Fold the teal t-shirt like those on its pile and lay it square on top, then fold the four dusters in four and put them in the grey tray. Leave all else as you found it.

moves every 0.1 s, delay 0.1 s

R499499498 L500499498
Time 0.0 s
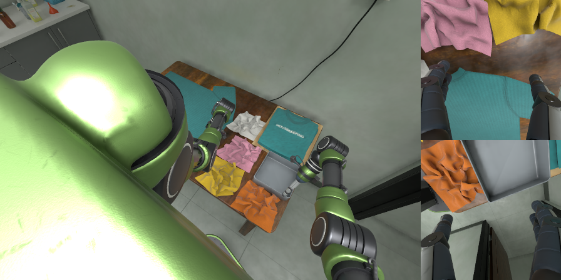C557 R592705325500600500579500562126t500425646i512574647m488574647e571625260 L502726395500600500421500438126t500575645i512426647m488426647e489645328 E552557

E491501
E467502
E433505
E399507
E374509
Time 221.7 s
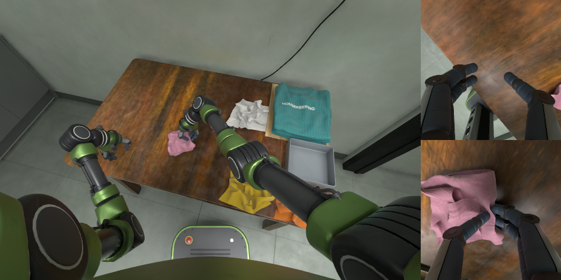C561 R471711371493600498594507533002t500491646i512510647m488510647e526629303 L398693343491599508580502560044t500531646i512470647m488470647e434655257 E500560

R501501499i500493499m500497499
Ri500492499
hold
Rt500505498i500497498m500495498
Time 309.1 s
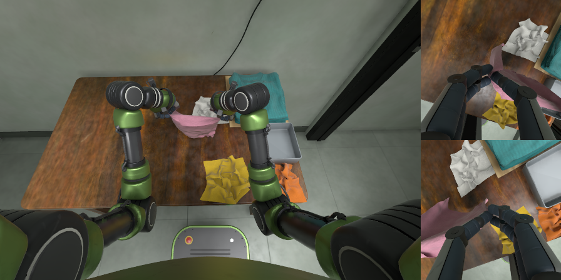C560 R507645361502594535593511466000t500494646i512504647m488505648e542651273 L456643361498594535593489535000t500507646i512495648m488494647e441651272 E500560

R499489499
hold
R500497499
L500499499
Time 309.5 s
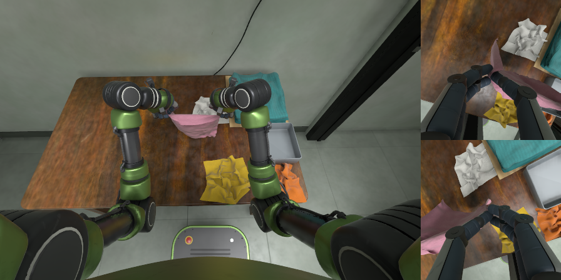C560 R507643361501593536594511468000t500494646i512504647m488505648e542650274 L455643360498593536593489534000t500507646i512495648m488494647e441651271 E500560

hold
hold
hold
hold
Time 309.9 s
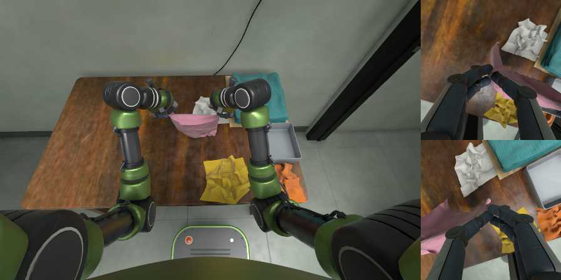C560 R507643361501593536594511468000t500494646i512504647m488505648e542650274 L455643360498593536593489534000t500507646i512495648m488494647e441651271 E500560

hold
hold
hold
hold
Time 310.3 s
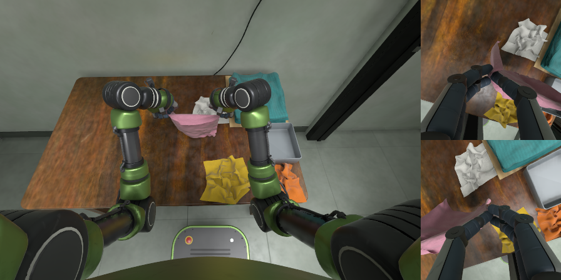C560 R507643361501593536594511468000t500494646i512504647m488505648e542650274 L455643361498593536593489534000t500507646i512495648m488494647e441651271 E500560

hold
hold
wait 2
R500500498501500501500 L500499498500498499500
R500500497 L500499496501496498500
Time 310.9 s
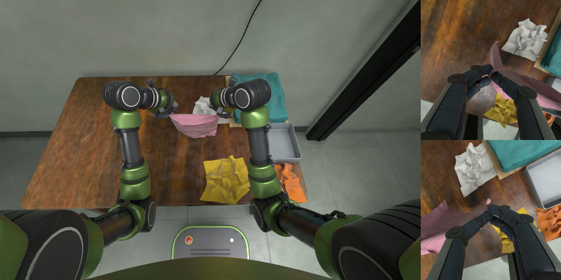C560 R507643361501593536594511468000t500494646i512504647m488505648e542650274 L455643361498593536593489534000t500507646i512495648m488494647e441651271 E500560

R500500495 L500500495501493497500
R500500494500501500500 L500500493501490497500
R499500492500501500500 L500500493501488496500
R499501492 L499500492501486496500
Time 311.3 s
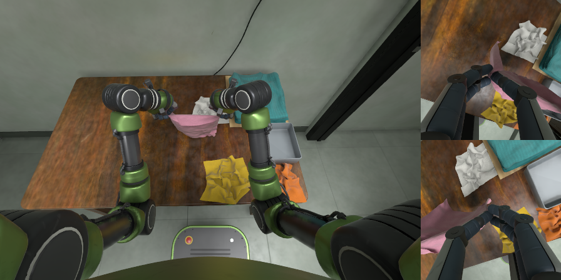C560 R506643360501593536594512468000t500494646i512504647m488505648e542651273 L455643359498593536591487539000t500507646i512495648m488494647e441652269 E500560

R499501492500501501500 L499501492501485496500
R500501492501501501500 L499501492502485496500
R500500492 L499501492502485496500
R500500492501501501500 L500501491502485495500
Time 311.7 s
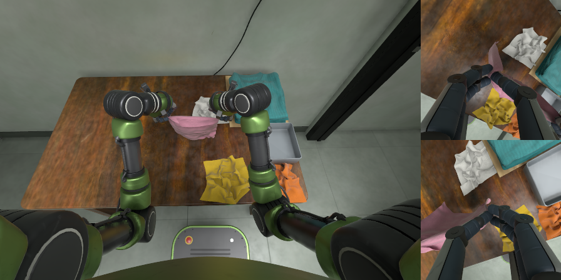C560 R506643358501593536593512466000t500494646i512504647m488505648e542651271 L455643357496593537583482553000t500507646i512495648m488494647e441653264 E500560

R499500492 L500500492503485495500
R499501492500501501500 L500500492503485496500
R499501492500501501500 L499500492503486496500
R499501492 L499501492503487497500
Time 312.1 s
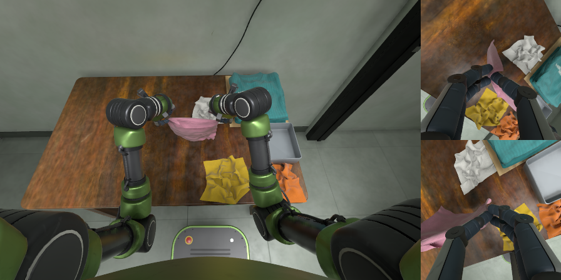C560 R506644356500593537593513466000t500494646i512504647m488505648e543652268 L455644355495592538572477565000t500507646i512495648m488494647e442654259 E500560

R499500493500501500500 L499501493502489497500
R499500494500501500500 L500500494502491498500
hold
hold
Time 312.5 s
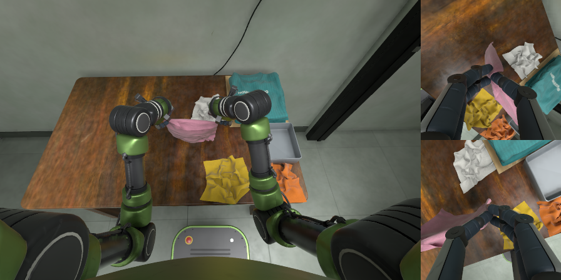C560 R505644354500593537592514465000t500494646i512504647m488505648e543652267 L454644353493591540562472574000t500507646i512495648m488494647e442655253 E500560

hold
L500500499500499500500
hold
hold
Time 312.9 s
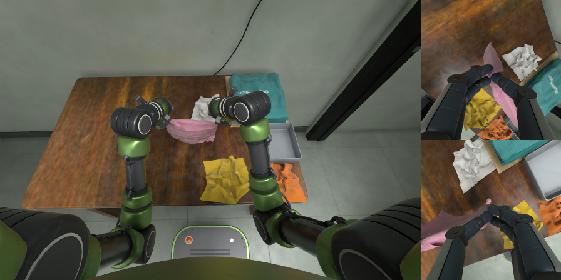C560 R505644353500593537592514464000t500494646i512504647m488505648e543653266 L454644353492591540560472575000t500507646i512495648m488494647e442655253 E500560

hold
hold
hold
hold
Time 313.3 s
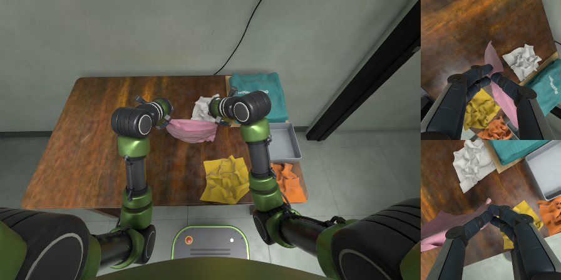C560 R505644353500593537592514464000t500494646i512504647m488505648e543653266 L454644353492591540560472575000t500507646i512495648m488494647e442655253 E500560

hold
hold
hold
hold
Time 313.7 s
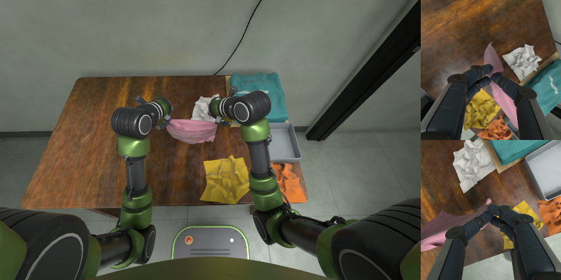C560 R505644353500593537592514464000t500494646i512504647m488505648e543653266 L454644353492591540560472575000t500507646i512495648m488494647e442655253 E500560

hold
hold
hold
R500500496501500500500 L499499496500501500500
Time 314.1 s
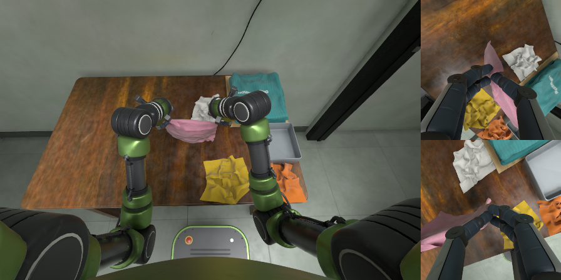C560 R505644353500593537592514464000t500494646i512504647m488505648e543653266 L454644353492591540560472575000t500507646i512495648m488494647e442655253 E500560

R499500492502500501500 L499499492501502500500
R498500487 L498500487501504501500
R497500484503499501500 L497500484501504501500
R497501482 L496501482501505502500
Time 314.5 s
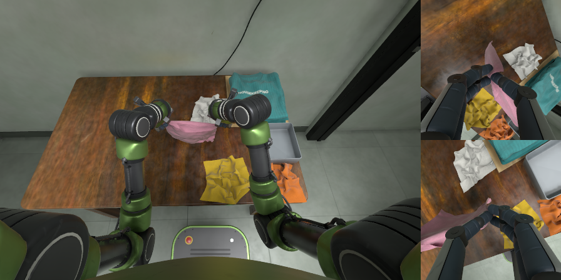C560 R505644351500592538592515465000t500494646i512504647m488505648e544653264 L454644351493591541562472573000t500507646i512495648m488494647e441655251 E500560

R496503481 L496503481501505501500
R496504482501500501500 L496504482501505501500
R496505483501500501500 L496505483500504501500
R497507487 L497507487500503501500
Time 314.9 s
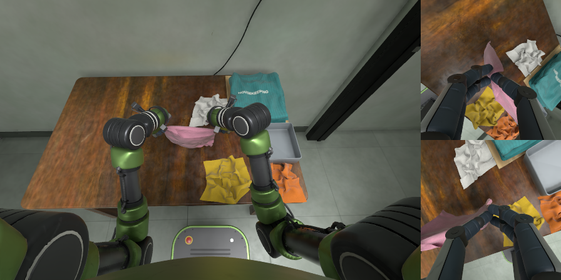C560 R503645345499592540592517465000t500494646i512504647m488505648e546654258 L452645345494590542567472569000t500507646i512495648m488494647e441656244 E500560

R498510491500500500500 L498509491
R498514494498500500500 L498515494498501500500
R498519496497500500500 L498520496497500500500
R499523497496501500500 L499523498496499500500
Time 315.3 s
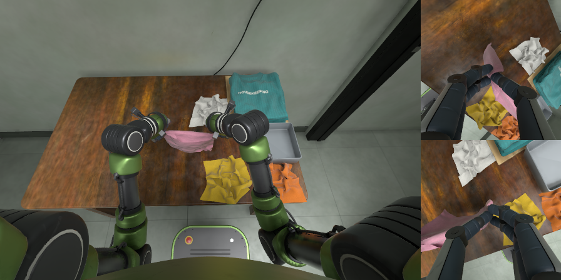C560 R503649343499592539592516465000t500494646i512504647m488505648e547655254 L451649343494591541568473569000t500507646i512495648m488494647e441655239 E500560

R499525499495501499500 L499525499496499500500
R500526503495501499500 L500526502495499500500
R500526507495500500500 L500525507495500500500
R501526514495499500500 L500526514494500499500
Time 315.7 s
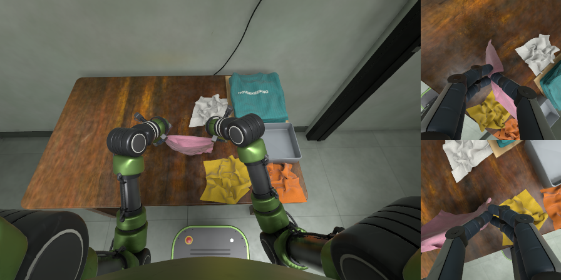C560 R502658344500594534592514464000t500494646i512504647m488505648e548655253 L451658343494593536567477571000t500507646i512495648m488494647e441655238 E500560

R500526520494498500500 L500526520494501499500
R500527525494498500500 L500527525494501499500
R500527527494498500500 L500527527494501499500
R500527528495498500500 L500527528494502500500
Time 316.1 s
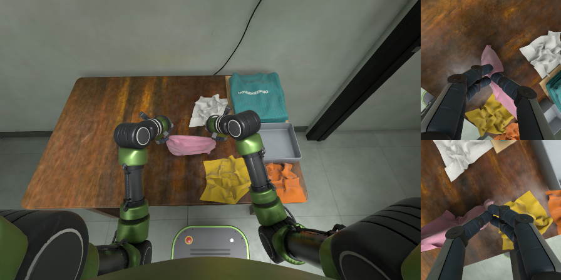C560 R502665350499596528593511464000t500494646i512504647m488505648e547655256 L451665349495595531567481571000t500507646i512495648m488494647e441656242 E500560

R501527528495498500500 L500527528494502500500
R500528528496498500500 L500527528494503500500
R500529528496498500500 L500528528495503500500
R500529529496498500500 L500529529495504500500
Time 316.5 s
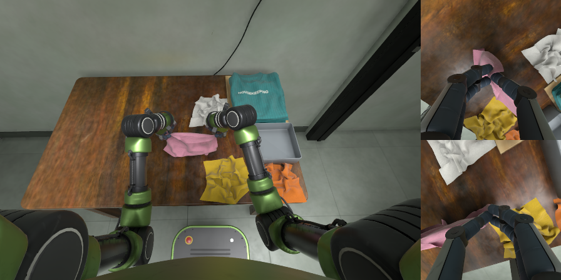C560 R502674359499597523594509466000t500494646i512504647m488505648e545654263 L451674358496597524569486571000t500507646i512495648m488494647e441655251 E500560

R500529530495498499500 L500529530495504501500
R500529530496498499500 L500529530496504501500
R501529530496498499500 L500529530496505501500
R501528529498498499500 L500528529497504501500
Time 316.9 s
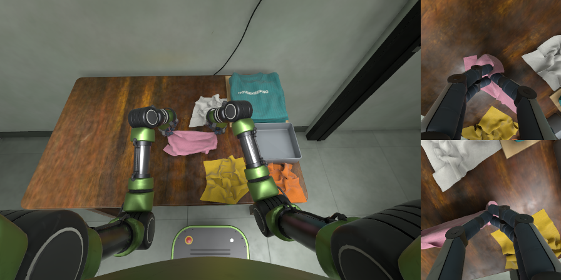C560 R502684368499598518594507468000t500494646i512504647m488505648e543651271 L451684368496598518572490569000t500507646i512495648m488494647e441654261 E500560

R500527527498498499500 L500527528498504501500
R500525526499497498500 L500525526499503502500
R500524525 L500524525499503502500
R500523524500498498500 L500523523499503502500
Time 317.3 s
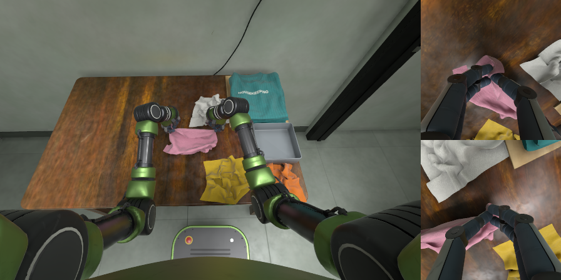C560 R502694378501599515595504470000t500494646i512504647m488505648e541647281 L451693377495599516575493565000t500507646i512495648m488494647e441651271 E500560

R500521522500498499500 L500521522499503501500
R500518519500498499500 L501518520
R500515516500498499500 L501515517500502501500
R500512512 L500512513
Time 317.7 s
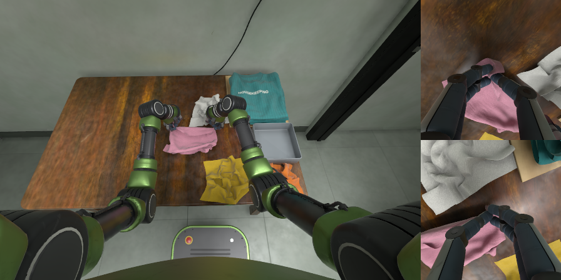C560 R502699384501599515596503472000t500494646i512504647m488505648e540645286 L451699384495599515577495564000t500507646i512495648m488494647e441649277 E500560

R500509510 L500509509
R501506506501499500500 L500506505
hold
hold
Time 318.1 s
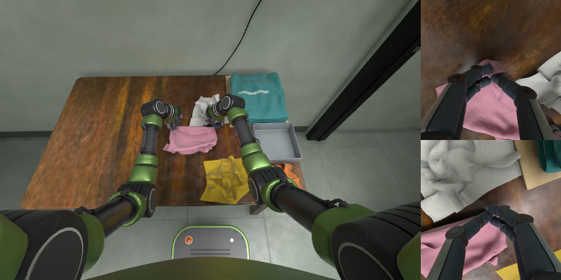C561 R502703387502599515596502473000t500494646i512504647m488505648e539642290 L451703387494599515578495563000t500507646i512495648m488494647e441648280 E500560

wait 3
R500499499 L500498500
R500496501 L500495502
R500492504501499500500 L500492504502501500500
R500486508503498500500 L501487508503502500500
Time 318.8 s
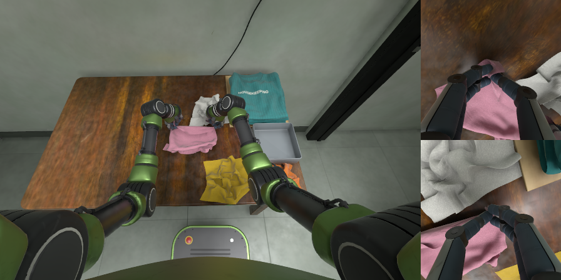C560 R502703388502599515596502473000t500494646i512504647m488505648e540642290 L451702387494599515578495563000t500507646i512495648m488494647e441648281 E500560

R501483512504498500500 L501484511504502501500
R501481515505497500500 L501481515505503501500
R501482517505497500500 L501482517506503501500
R501484519505497500500 L501484519506503501500
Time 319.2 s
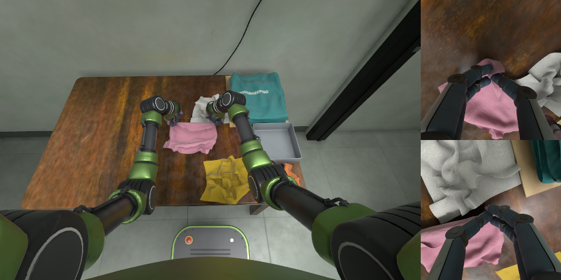C560 R502698391501598519597503475000t500494646i512504647m488505648e539641292 L451698390494598518579494561000t500507646i512495648m488494647e441647283 E500560

R502488519506497500500 L501488520506503501500
R502493520506497500500 L501493520506503502500
R502496521507497500500 L501496521506504501500
R501498522507497500500 L501497522507504501500
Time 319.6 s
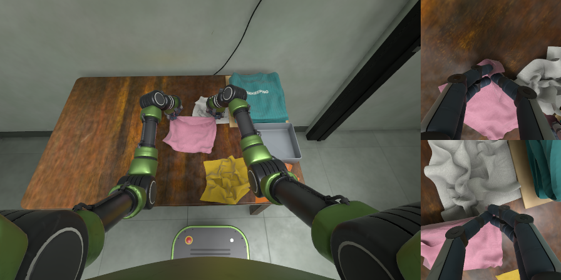C561 R503694397501597524598505479000t500494646i512504647m488505648e539639295 L451694397493597525581491558000t500507646i512495648m488494647e441645286 E500560

R501499523508497501500 L501499523506504501500
R501499523508497501500 L501499523506503501500
R502499522507497500500 L501499522506503501500
R501499519506497500500 L501499519505503501500
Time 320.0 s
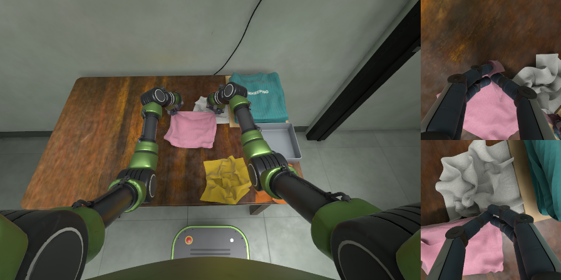C561 R503694405499595532598507483000t500494646i512504647m488505648e539636299 L451694405493595531584488554000t500507646i512495648m488494647e441643291 E500560

R501499515505498500500 L501499515504502501500
R501499509 L500499509
L500498504502501500500
hold
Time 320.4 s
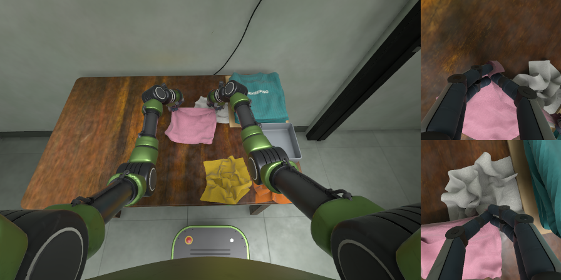C561 R503694411498593537599508486000t500494646i512504647m488505648e539633303 L452694410493593536585487551000t500507646i512495648m488494647e441640294 E500560

L500499499
hold
hold
hold
R500494497 L500494497500499500500
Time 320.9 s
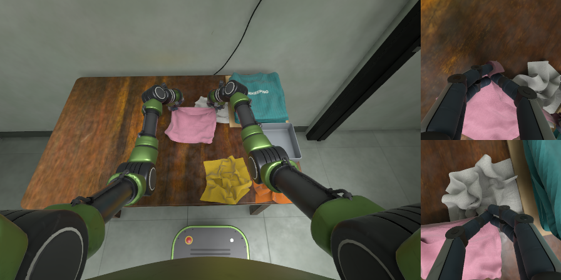C561 R503694411498593538599508486000t500494646i512504647m488505648e539633303 L452694411494593537585486550000t500507646i512495648m488494647e441640294 E500560

R500489494 L500489495
R499482492 L499482492500498499500
R498477489 L499477490
R497472488499501501500 L498472488499498498500
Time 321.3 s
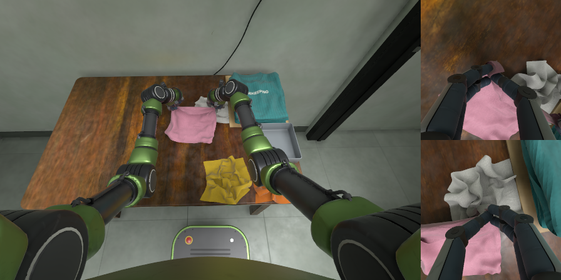C561 R503691410498593538599508486000t500494646i512504647m488505648e539635301 L451691409494593537585486551000t500507646i512495648m488494647e441641293 E500560

R497469486 L497468486499497498500
R496465484499502501500 L496465484499496498500
R495463483 L495463482500495498500
R494462481499502501500 L494462481500495498500
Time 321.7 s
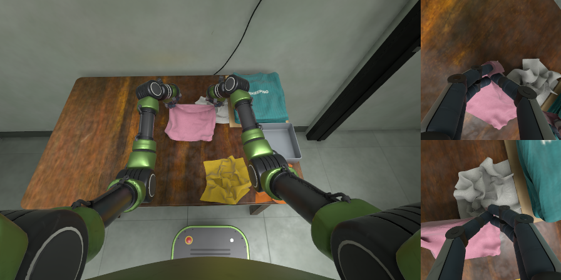C561 R502681406498593537598509484000t500494646i512504647m488505648e539637298 L451681405495593536583484554000t500507646i512495648m488494647e440643290 E500560

R494463481 L493463480500495498500
R494464481 L493464481499495498500
R493466481499501501500 L493466481499495498500
R492468481499502501500 L492468481499494498500
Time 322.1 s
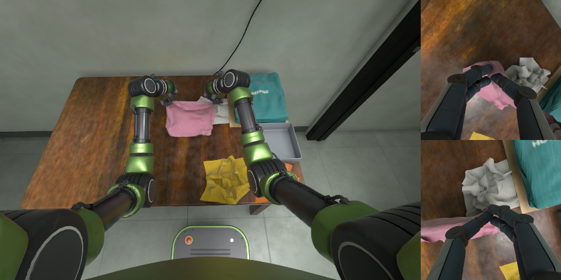C560 R500670400498593536598509483000t500494646i512504647m488505648e539639295 L448670400495593535579482559000t500507646i512495648m488494647e440645287 E500560

R491468481 L491468481500494497500
R489468480499502500500 L489468481500493497500
R487468480499502501500 L487468480500493498500
R485468480 L485468480500492498500
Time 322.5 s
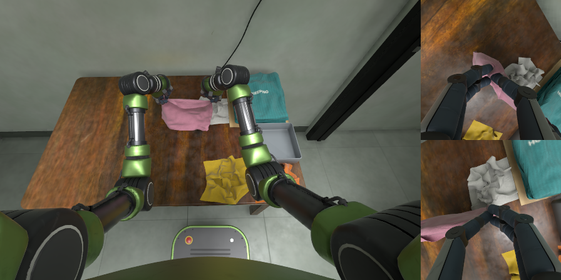C561 R497660394498593536598510481000t500494646i512504647m488505648e538640293 L445660394495594535574480564000t500507646i512495648m488494647e439646284 E500560

R484468480 L484468480500491498500
R484470480500502501500 L484470480500491498500
R484471480 L484472480501491498500
R484475480 L485475480501492498500
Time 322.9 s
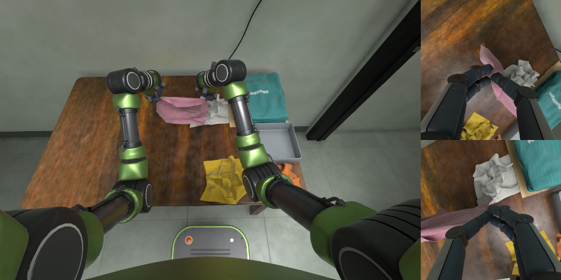C560 R492650388497594535597511479000t500494646i512504647m488505648e535640292 L440650388494594534568478570000t500507646i512495648m488494647e438647283 E500560

R485478481499501501500 L485478481500492498500
R488484481 L488483482500493498500
R491489483 L490489483499494498500
R493496484499501500500 L493496484499495498500
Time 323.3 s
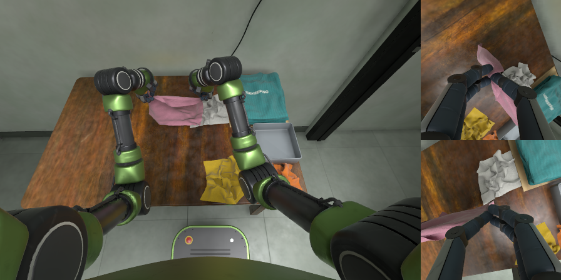C560 R487644382497594535597511478000t500494646i512504647m488505648e532640291 L435643382494594534560476576000t500507646i512495648m488494647e437648281 E500560

R495503485499500500500 L495503485498495498500
R497510486498500501500 L497510486498496498500
R498516486498500501500 L498515486498496498500
R498519487498500501500 L498519486498497498500
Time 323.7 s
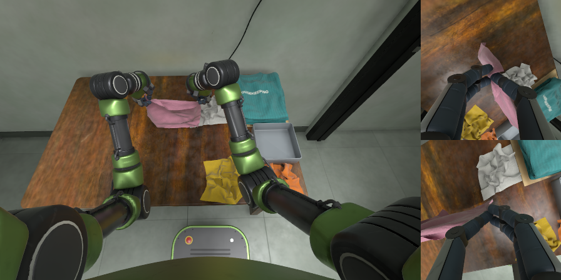C560 R485646378497594533597512477000t500494646i512504647m488505648e533642288 L434646377494595532556476579000t500507646i512495648m488494647e437649277 E500560

R499522486 L499521486499498498500
R500523484498500500500 L499523484499499498500
R500523482498500500500 L500524482498500498500
R501525480498500500500 L500525480
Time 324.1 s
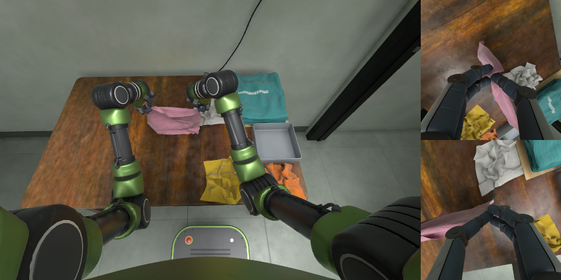C560 R485653373496595531597511477000t500494646i512504647m488505648e534645283 L433653373496595531554476581000t500507646i512495648m488494647e437652270 E500560

R501527478498500500500 L501526479497501499500
R501528477497500500500 L501528477497502499500
R501529475 L501529476496502499500
R501529475497501500500 L501530475496503499500
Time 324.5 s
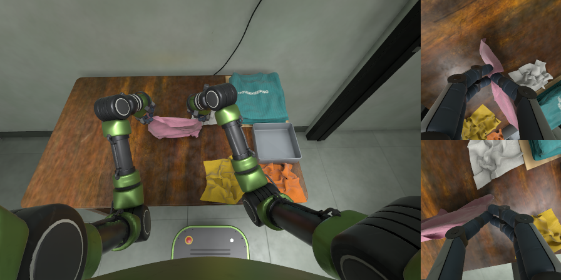C560 R485662367496596528597511476000t500494646i512504647m488505648e536649276 L433662366498596528555478581000t500507646i512495648m488494647e438654262 E500560

R501530474 L501530474496503500500
R501530474497500499500 L500530474496503500500
R501531473 L500530473496503500500
R500531473497499499500 L501530473496503500500
